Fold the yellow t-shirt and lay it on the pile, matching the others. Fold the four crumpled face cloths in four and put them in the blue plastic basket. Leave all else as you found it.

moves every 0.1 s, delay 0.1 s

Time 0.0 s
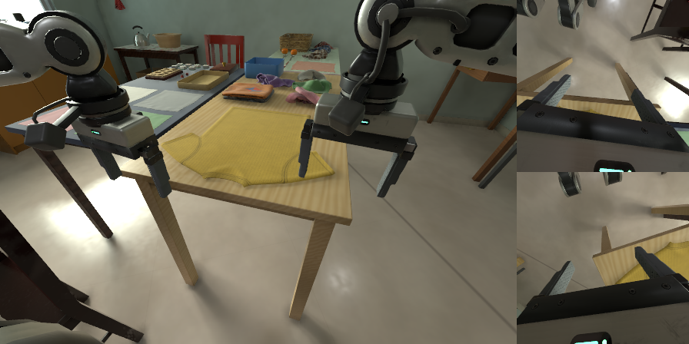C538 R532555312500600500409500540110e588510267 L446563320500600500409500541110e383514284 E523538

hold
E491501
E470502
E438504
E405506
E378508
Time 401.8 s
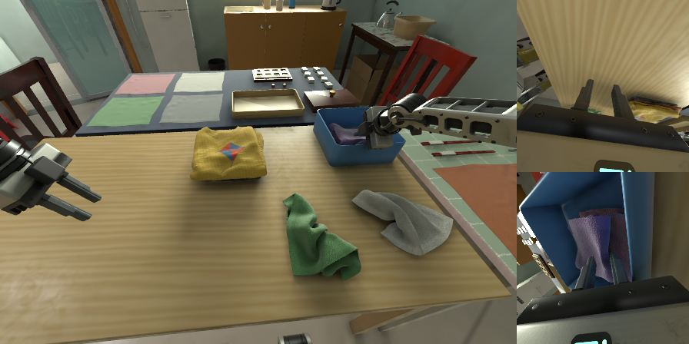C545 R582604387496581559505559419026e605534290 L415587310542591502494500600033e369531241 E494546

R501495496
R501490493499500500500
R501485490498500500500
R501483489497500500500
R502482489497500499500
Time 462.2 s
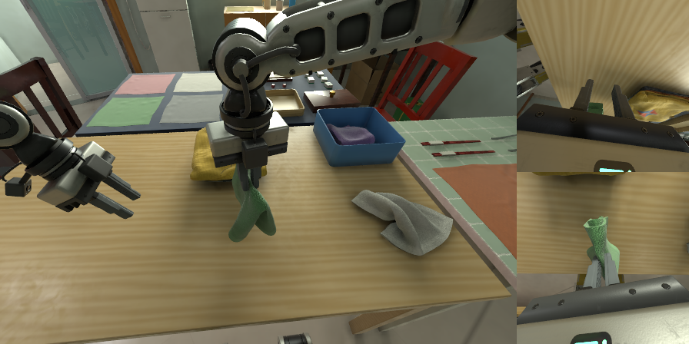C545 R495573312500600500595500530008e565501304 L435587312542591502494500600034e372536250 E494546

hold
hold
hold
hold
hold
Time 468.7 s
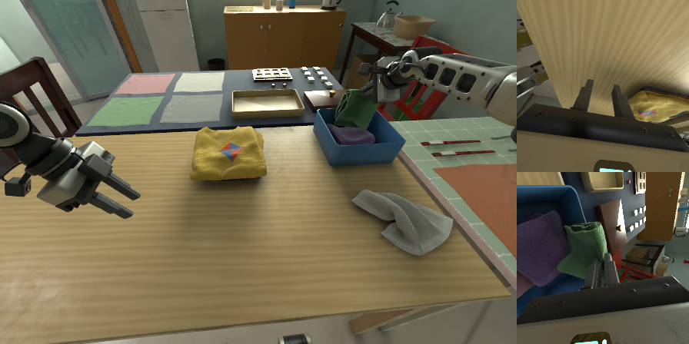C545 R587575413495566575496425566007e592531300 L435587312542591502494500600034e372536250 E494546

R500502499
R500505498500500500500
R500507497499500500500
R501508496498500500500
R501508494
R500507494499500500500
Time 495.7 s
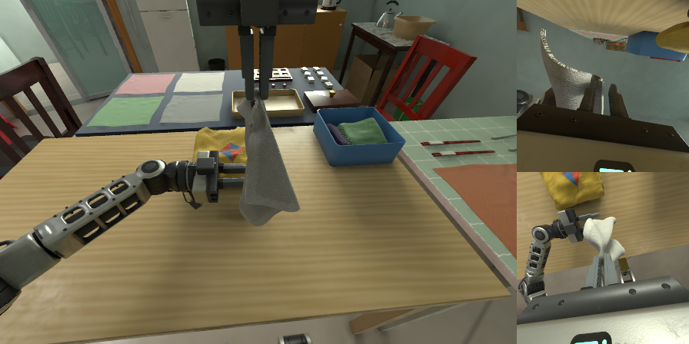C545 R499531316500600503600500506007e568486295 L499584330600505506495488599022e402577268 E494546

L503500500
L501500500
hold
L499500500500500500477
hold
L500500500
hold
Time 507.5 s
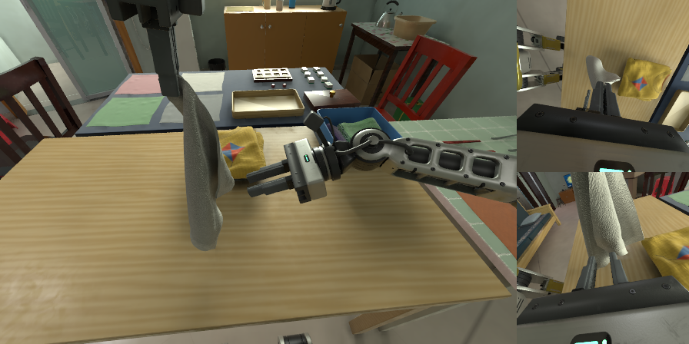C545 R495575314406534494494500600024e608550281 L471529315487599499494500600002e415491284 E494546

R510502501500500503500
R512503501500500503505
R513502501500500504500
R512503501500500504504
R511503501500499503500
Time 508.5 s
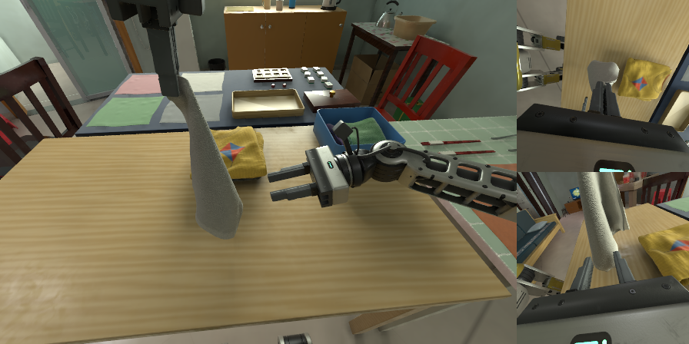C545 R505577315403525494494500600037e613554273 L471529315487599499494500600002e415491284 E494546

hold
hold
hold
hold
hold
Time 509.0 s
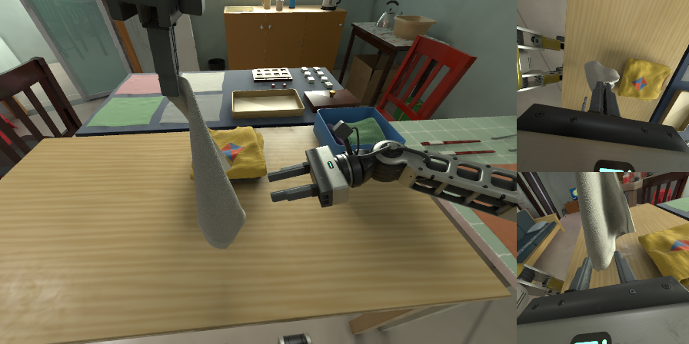C545 R505577315403525494494500600040e613554273 L471529315487599499494500600002e415491284 E494546

hold
hold
hold
hold
hold
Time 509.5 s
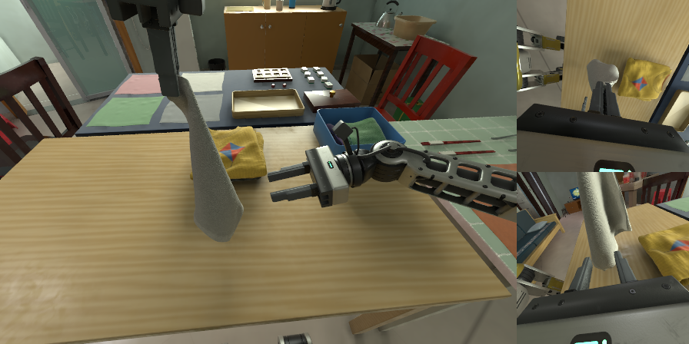C545 R505577315403525494494500600040e613554273 L471529315487599499494500600002e415491284 E494546

hold
hold
hold
hold
hold
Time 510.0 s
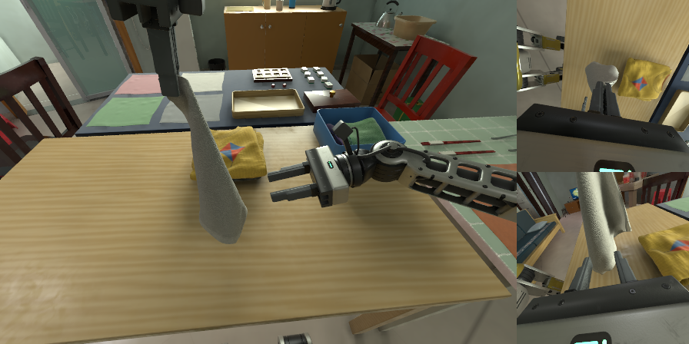C545 R505577315403525494494500600040e613554273 L471529315487599499494500600002e415491284 E494546

hold
hold
hold
hold
hold
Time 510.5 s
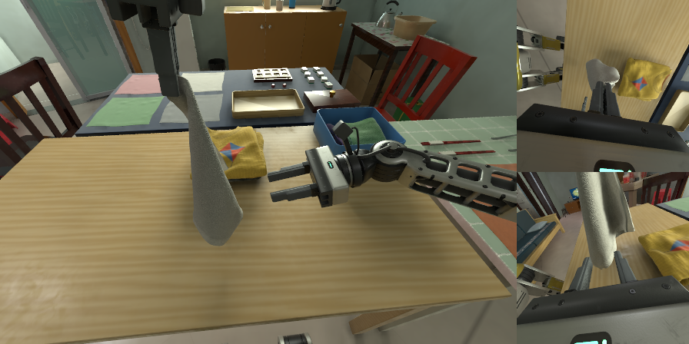C545 R505577315403525494494500600040e613554273 L471529315487599499494500600002e415491284 E494546

hold
hold
hold
hold
hold
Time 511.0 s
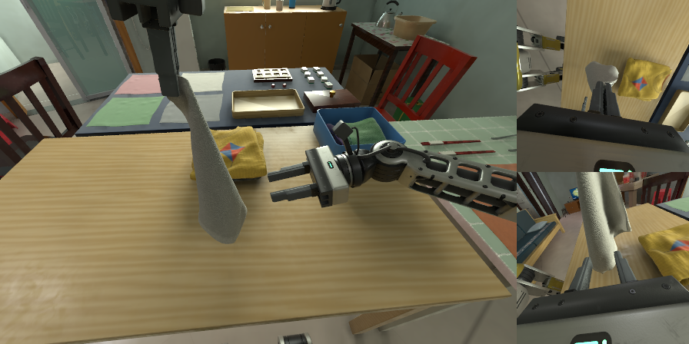C545 R505577315403525494494500600040e613554273 L471529315487599499494500600002e415491284 E494546

hold
hold
hold
hold
hold
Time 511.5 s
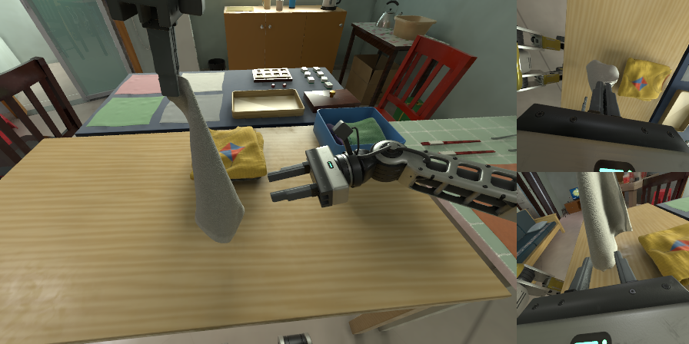C545 R505577315403525494494500600040e613554273 L471529315487599499494500600002e415491284 E494546

hold
hold
hold
hold
hold
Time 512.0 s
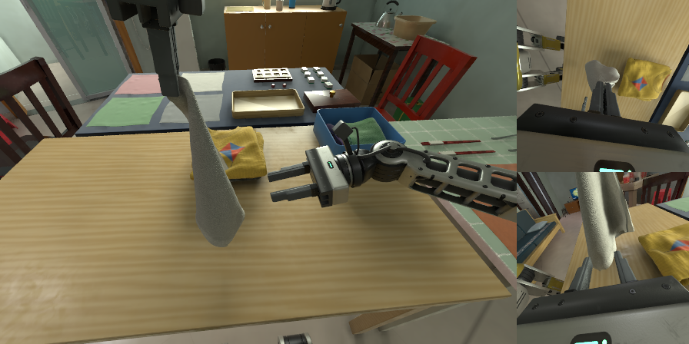C545 R505577315403525494494500600040e613554273 L471529315487599499494500600002e415491284 E494546

hold
hold
hold
hold
hold
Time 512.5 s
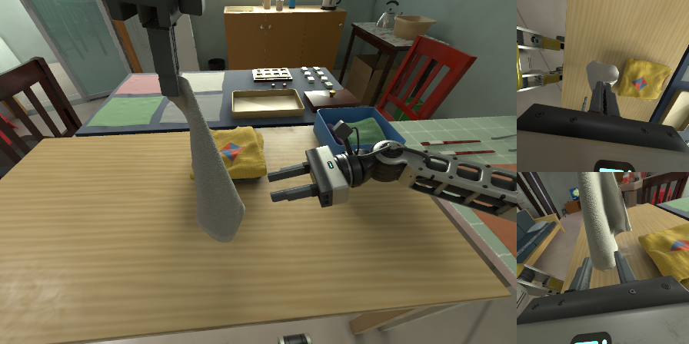C545 R505577315403525494494500600040e613554273 L471529315487599499494500600002e415491284 E494546

hold
hold
hold
hold
hold
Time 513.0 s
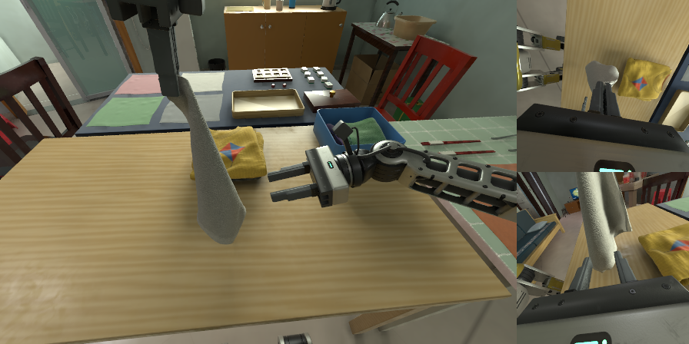C545 R505577315403525494494500600040e613554273 L471529315487599499494500600002e415491284 E494546

hold
hold
hold
hold
hold
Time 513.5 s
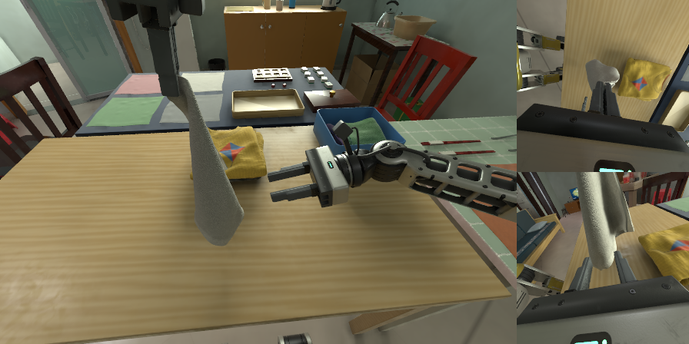C545 R505577315403525494494500600040e613554273 L471529315487599499494500600002e415491284 E494546

R498499504500499500497
R497498509500498499495
R495497514500497499500
R493496516500497499497
R492496516501497499500
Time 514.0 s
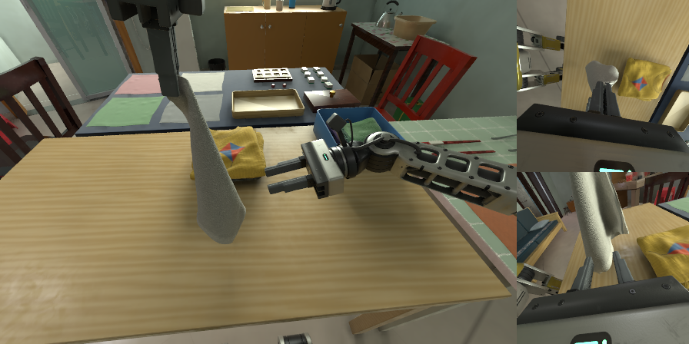C545 R503576319404525491490500600032e611555276 L471529315487599499494500600002e415491284 E494546

R492496516501498498500
R491496515500498499500
R490498512500499499496
R489499509
R489499507500500500500
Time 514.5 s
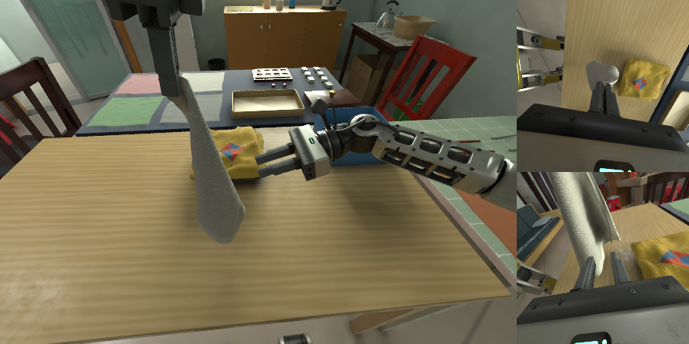C545 R498575327405528487487500599028e604556284 L471529315487599499494500600002e415491284 E494546

R487499506
R485500506
R485500505
R486500504500500500497
R489499503
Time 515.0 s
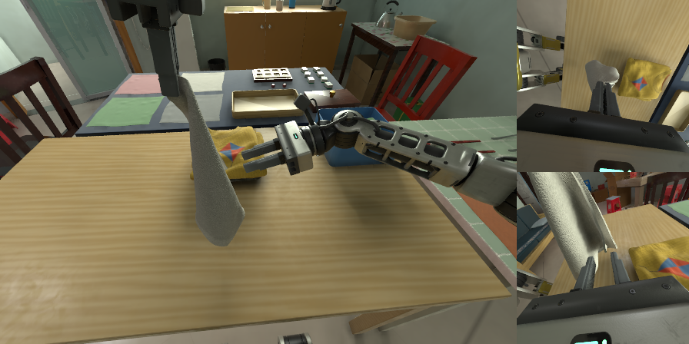C545 R491574330405527487487500599028e598557289 L471529315487599499494500600002e415491284 E494546

R492500501
R496500501
hold
R500500500
hold
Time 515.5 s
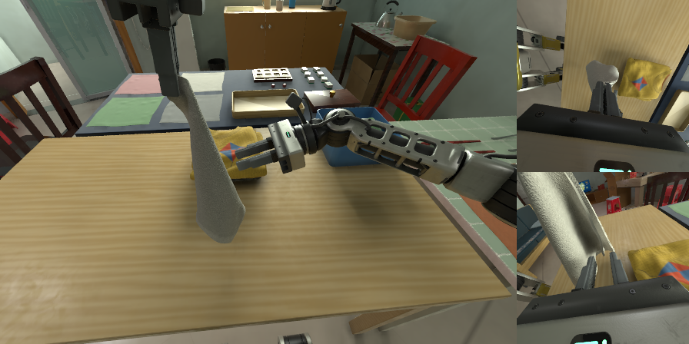C545 R488574331405527487487500599025e595557291 L471529315487599499494500600002e415491284 E494546

hold
hold
hold
R497501499
R493502499
R488503498
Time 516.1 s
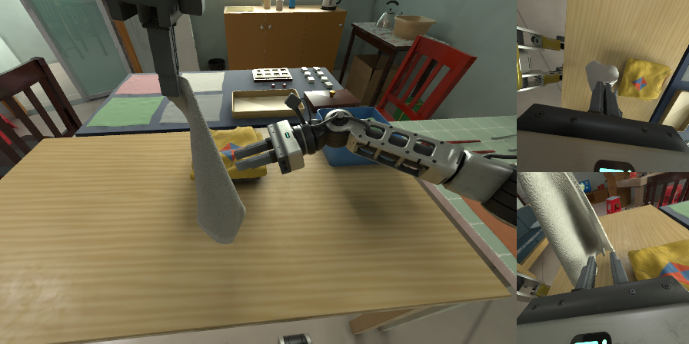C545 R487574331405527487487500599025e595557291 L471529315487599499494500600002e415491284 E494546

R486504498
R485504497e492499506
R485504497
R485504498
R486505498
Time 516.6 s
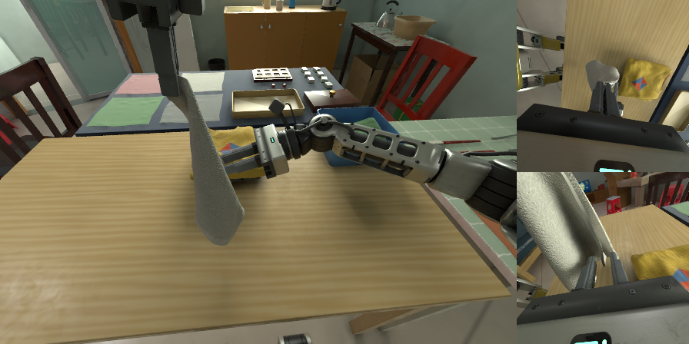C545 R479576329405527487486500599025e591558294 L471529315487599499494500600002e415491284 E494546

R489503498
R492502499
hold
hold
hold
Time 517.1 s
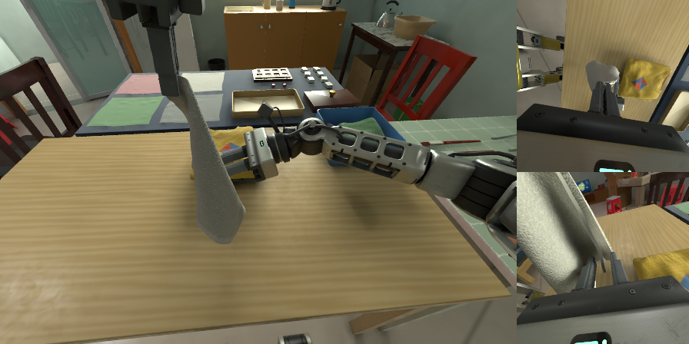C545 R475578329405527487486500599025e587559296 L471529315487599499494500600002e415491284 E494546

R500500500500500500474
hold
hold
hold
hold
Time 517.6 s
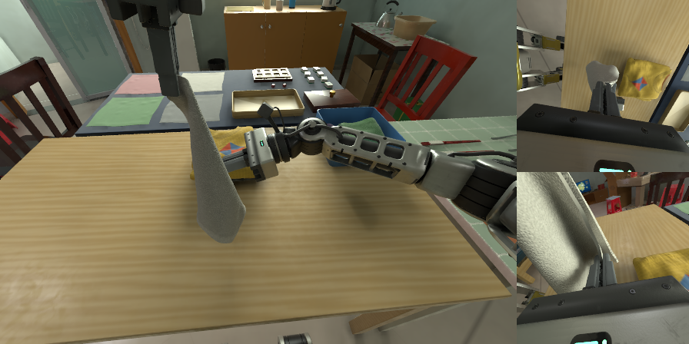C545 R475578329405527487486500599003e587559296 L471529315487599499494500600002e415491284 E494546

hold
hold
hold
hold
hold
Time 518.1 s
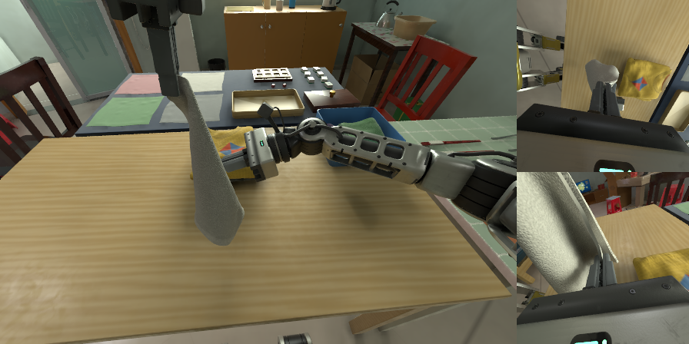C545 R475578329405527487486500599003e587559296 L471529315487599499494500600002e415491284 E494546

hold
hold
hold
hold
hold
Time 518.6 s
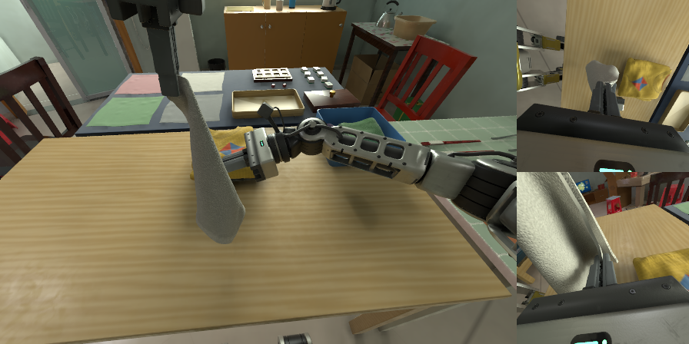C545 R475578329405527487486500599003e587559296 L471529315487599499494500600002e415491284 E494546

hold
hold
R502498499501500498500 L499498499
R505496499501501496500 L498497498e498493495
R507495499500501494500 L497496498500500499500e497491492
R507494498500500494500 L496496498e496492492
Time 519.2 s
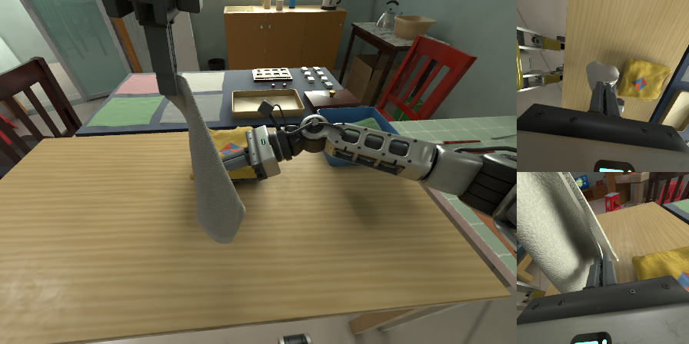C545 R476577329406531488487500599003e588557296 L470529315487599499494500600002e415490283 E494546

R507494498501500493500 L495496498500500498500e495494493
R507493498501500493500 L494496498e494495493
R508493498501500492500 L493496498500500498500e493495492
R509492498501500492500 L492497498e493496492
R509491498501500492500 L491497498500500498500e492498493
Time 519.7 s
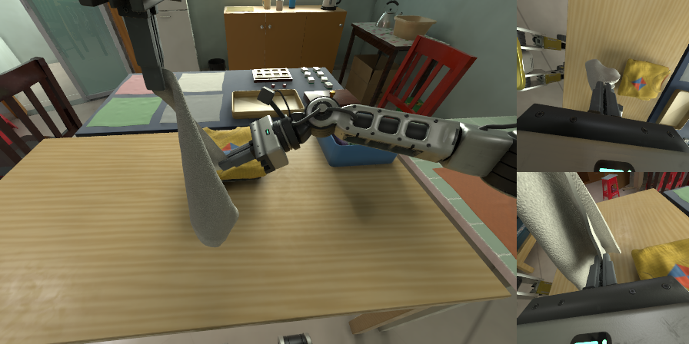C545 R480573328411544489488500599003e591547298 L467527314490600500494500600002e412486279 E494546

R510492498501500491500 L490498498
R510491498501501491500 L490500498499500498500
R510491498501501490500 L489501499499500498500
R511491498501500490500 L489502499500500498500
R511491498501500490500 L488503499500500498500
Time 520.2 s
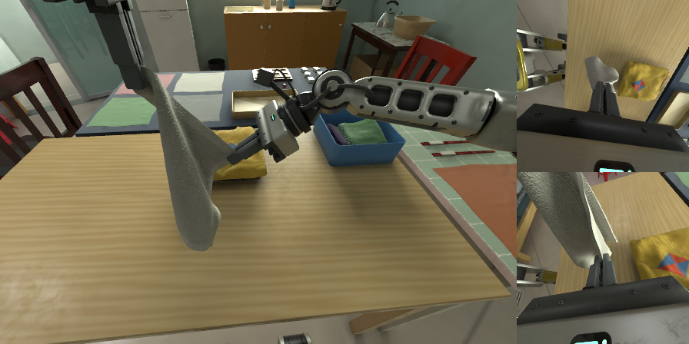C545 R486568326421560491489501599003e594534298 L461526313494600500494500600002e405487276 E494546

R511490497501501490500 L488505500500500498500
R511490497501501490500 L488506500500500498500
R511490498501500490500 L489508501500500498500
R512490498501500489500 L490509501500500498500
R511490497501501489500 L491510501500500498500
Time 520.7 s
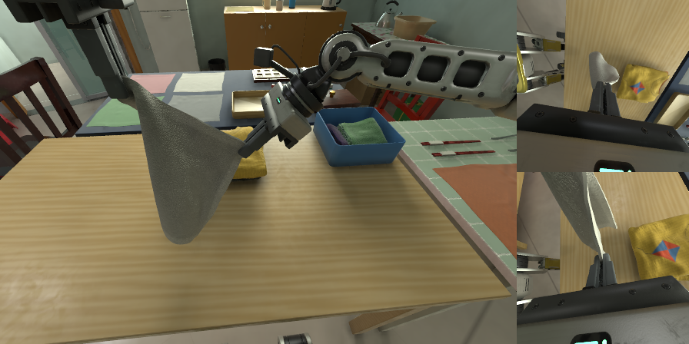C545 R492563325432573492490501599003e594526298 L455530313497600500494500600002e399491274 E494546

R511490497501501490500 L492511502500500498500
R511490498501500490500 L494512502500500498500
R512490498501500489500 L496512502500500498500
R511490497501501489500 L496511502500499498500
R511491497502501490500 L498511502500500497500e495504498
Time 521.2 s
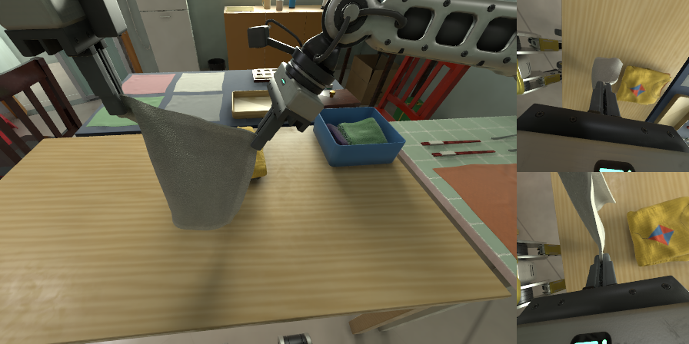C545 R498557323448585494491501600003e593517298 L452536314501600500494500600002e394495273 E494546

R511491498501500491500 L500511503
R511491498501500491500 L501510503500500498500
R510491498501501490500 L502510502500500498500
R509491498501501490500 L502508501500500498500
R509492498501500491500 L503507502500500498500
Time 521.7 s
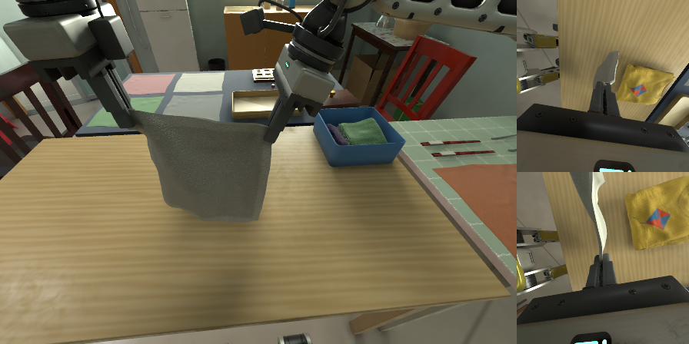C545 R504553322464593497493501600003e591510297 L452542316505600501494500600002e392498272 E494546

R509492498501500492500 L504507502500500498500
R508492498501501493500e496487497 L504506502500500498500
R508493498501501493500 L503505501
R508494498500500493500 L504504501500500498500
R507494499500500494500 L505504501
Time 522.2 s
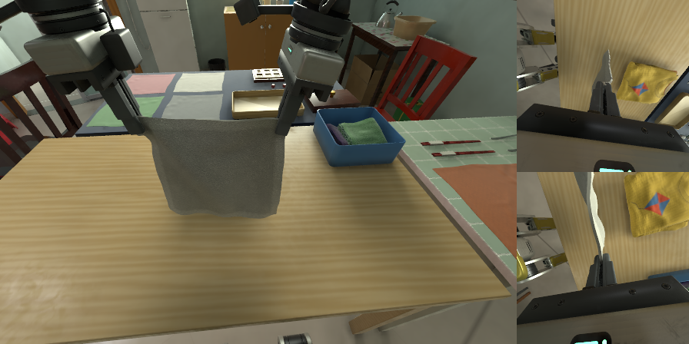C545 R509548321478598499493500600003e588503297 L454545317508600501494500600002e392500273 E494546

R506495499501501495500 L504503501
R505496499501501495500 L503503500499500499500
R503498499
hold
hold
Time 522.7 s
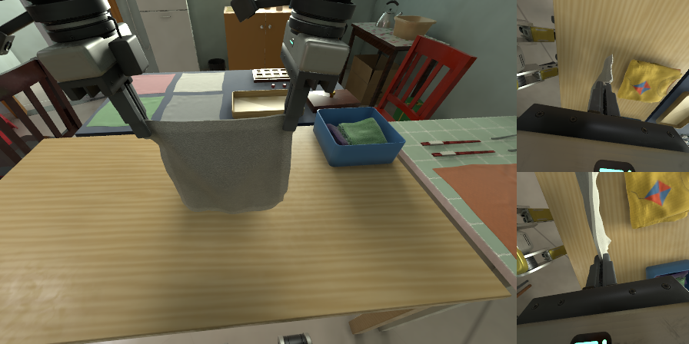C545 R511546320486599499494500600003e586500296 L456546317510599500494500600002e392501274 E494546

hold
hold
hold
hold
hold
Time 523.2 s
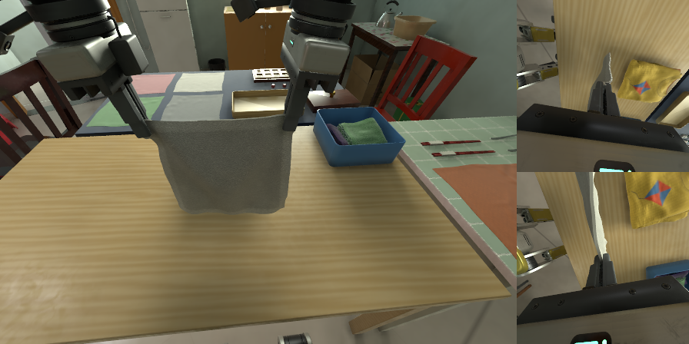C545 R511546320486599499494500600003e586500296 L456546317511599500494500600002e392501274 E494546

hold
hold
hold
hold
R500499500
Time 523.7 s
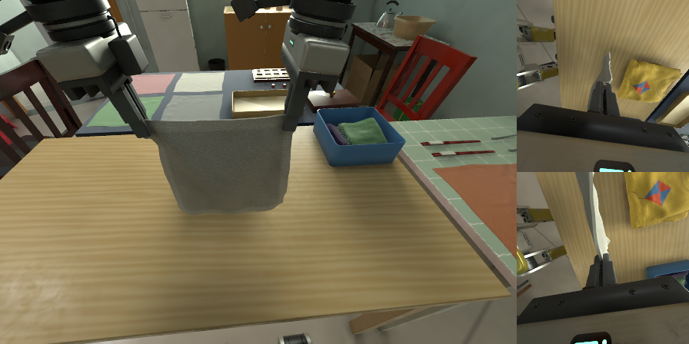C545 R511546320486599499494500600003e586500296 L456546317510599500494500600002e392501274 E494546

hold
hold
hold
hold
hold
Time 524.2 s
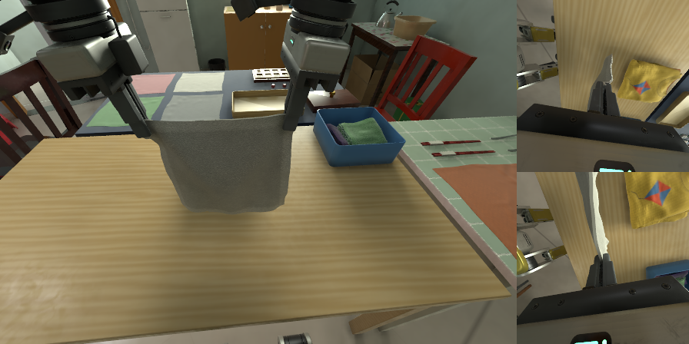C545 R511546320486599499494500600003e586500296 L456546317510599500494500600002e392501274 E494546

hold
hold
hold
hold
hold
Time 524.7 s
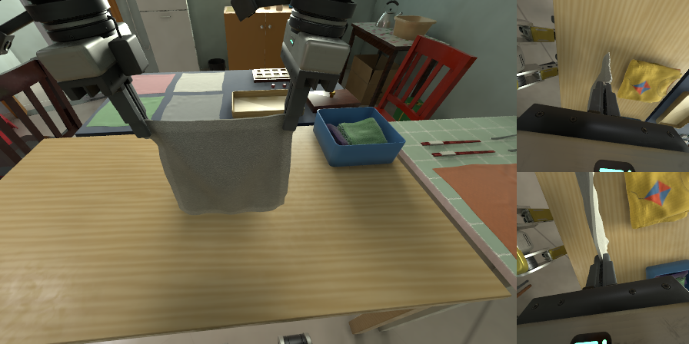C545 R511546320486599499494500600003e586500296 L456546317510599500494500600002e392501274 E494546

hold
hold
hold
hold
hold
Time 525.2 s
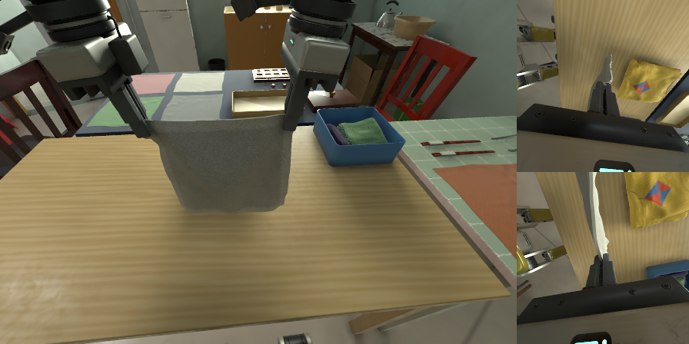C545 R511546320486599499494500600003e586500296 L456546317510599500494500600002e392501274 E494546

hold
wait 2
R500504500 L500503500
R500507500 L500507500
R500511499 L500511499
R500512499 L500513498
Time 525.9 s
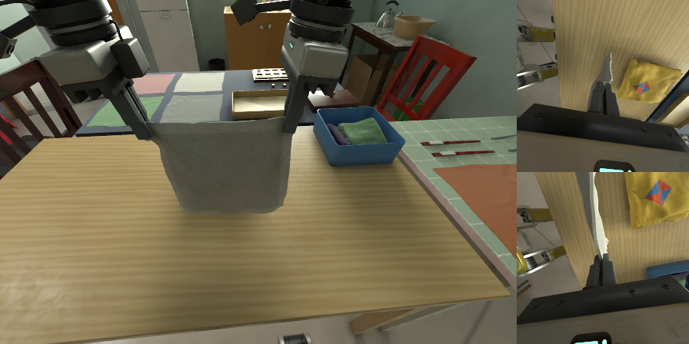C545 R511548320486599499494500600003e586501296 L456548317510599500494500600002e392501274 E494546

R501513498 L500513498
R501513498 L500512498
R500512498 L500512497
R500511497 L500511497
R500511495 L500511496
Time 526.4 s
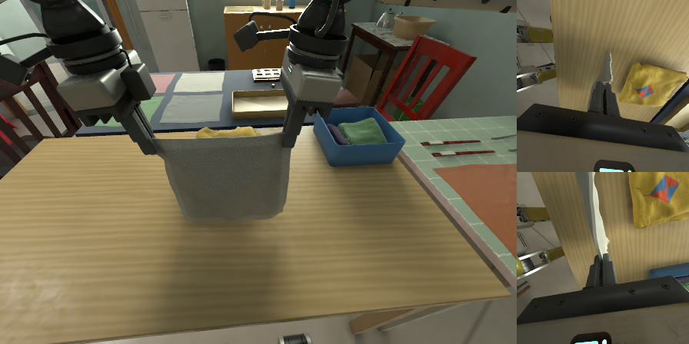C545 R511555319486599499494500600003e587504297 L456555316510599500494500600002e391504274 E494546

R501511493 L501511494
R501511493 L501511492
R501511492 L501511491
R501512490 L500512490
R501513489e503499498 L500513489
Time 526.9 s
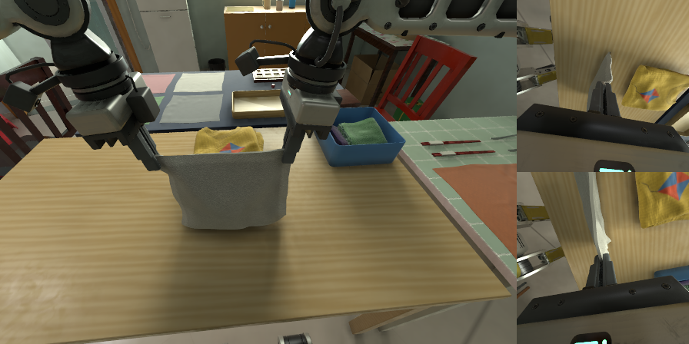C545 R512561316486599499494500600003e589506297 L456561312511599500494500600002e389507274 E494546

R501514487e502501499 L501514486
R501514484e503502499 L502515484
R501515482e502505500 L502515483
R502515482e503506500 L501515482
R502515483e502505500 L501515482
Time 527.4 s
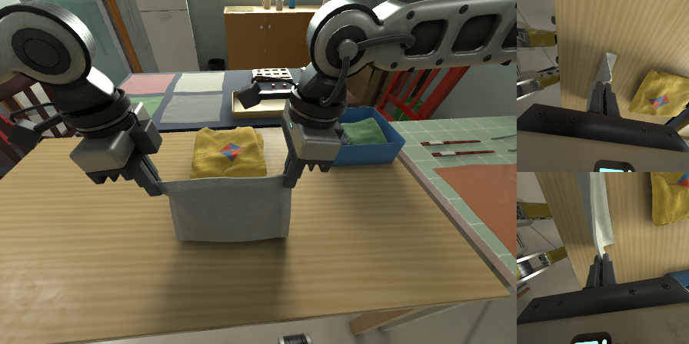C545 R512568308486599499494500600003e591507297 L457568304511599500494500600002e386510272 E494546

R502515483 L502515483
R501515483499500500500 L501515483499500500500
R501515482498500500500 L501515482498500500500
R501515481497500500500 L501515481497500500500
R502516481496500499500 L502516481495500500500
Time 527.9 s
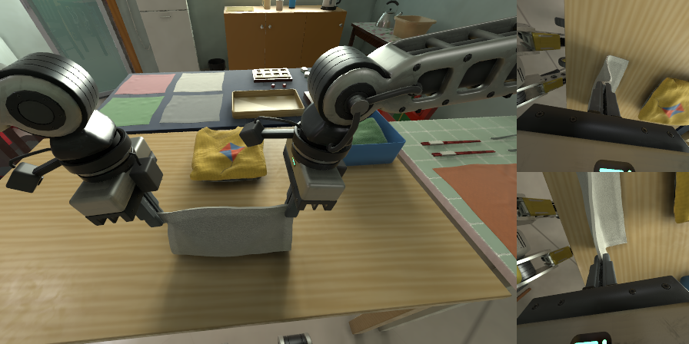C545 R513577298486599498494501600003e591510297 L457577295510599499494501600002e384513270 E494546

R502516483495500499500 L502516483494500499500
R501515484494500500500 L501515484494500499500
R501514488494500500500 L501514488494500499500
R501513492493500499500 L501513492494500500500
R500512498493500499500 L500513497493500500500e502502505
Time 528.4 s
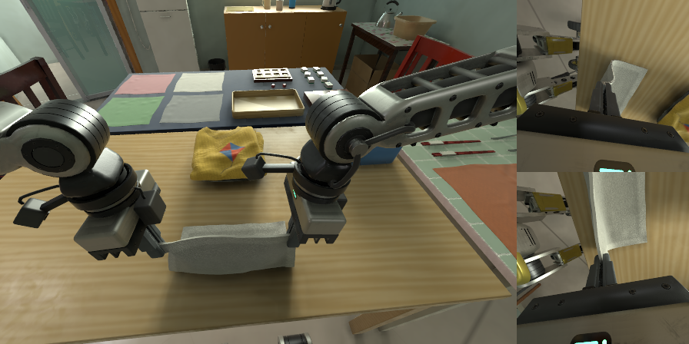C545 R513585289487598489493510599003e591515299 L458585286511599490494511599002e383518271 E494546

R500512501493500500500 L500512501493500499500e503502505
R500511502493500500500 L500511503493500499500e503506506
R500511504493500499500 L500511504493500500500
R499511505492500499500 L499510505493500500500
R500510506492500500500 L499510506492500499500
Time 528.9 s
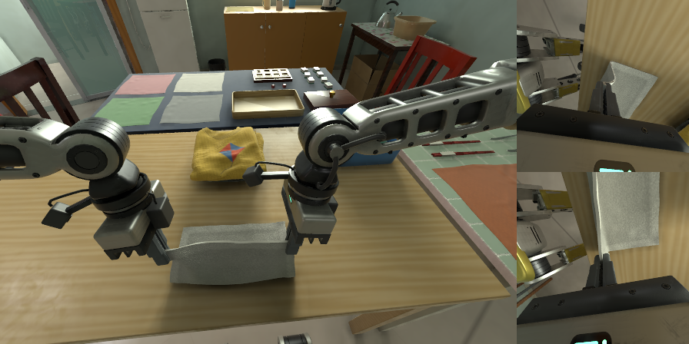C545 R513592290488596476493523597003e590521301 L458592286512597477494524597002e386521275 E494546

R500509507493500500500 L500510507493500499500
R499510507494500499500 L500510507494500500500
R499511508495500499500 L499510508495500500500
R499511510496500499500 L499511510495500500500
R499511513496500500500 L499511512496500500500
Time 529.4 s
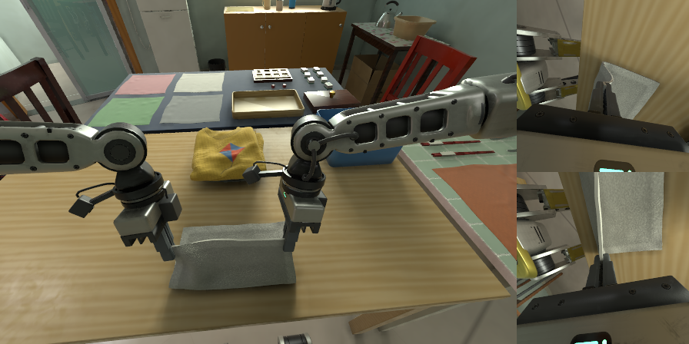C545 R513598293489593464494535593003e588526302 L457598290513593466494535593002e389525278 E494546

R499512514495500500500 L498512514496500499500
R499512515496501500500 L499512515496500499500
R499511516497500500500 L499512516496500500500
R499510515497500500500 L499510515497500500500
R499509513497500499500e490505504 L499509514498500500500
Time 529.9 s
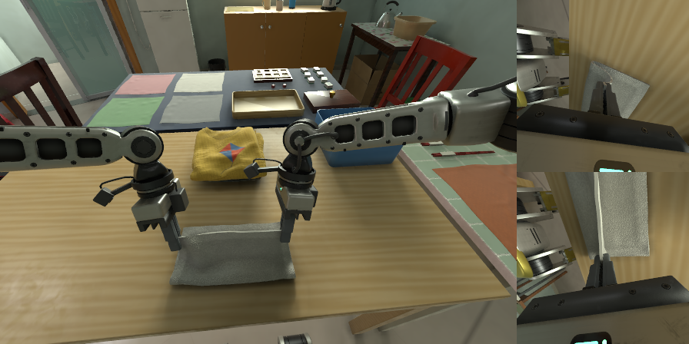C545 R513604301489590457494542590003e584532304 L457604298513590458495543590002e393530283 E494546

R499507511e490502504 L499507511498500500500
R499505508499500500500 L499505508
R499503504
R500501501 L500501501
hold
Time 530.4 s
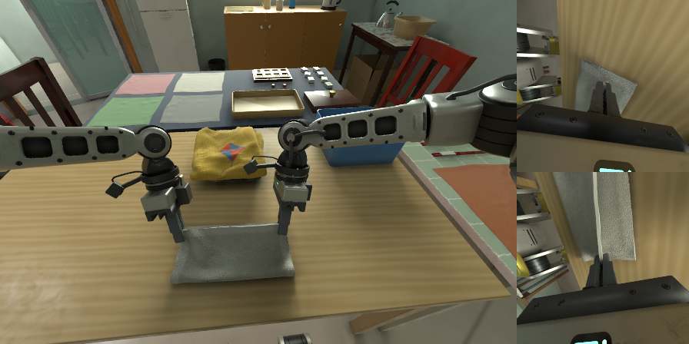C545 R512607306489588454494545589003e580533305 L456607303513589456495545589002e396532286 E494546

hold
R500502503499500500500 L500502503498500500500
R500505505498500500500 L500504505
R500507507496500500500 L501507507497500499500
R501508508496500500500 L501508508496500499500e511504508
R501509509496500500500 L500509509496500500500e512504508
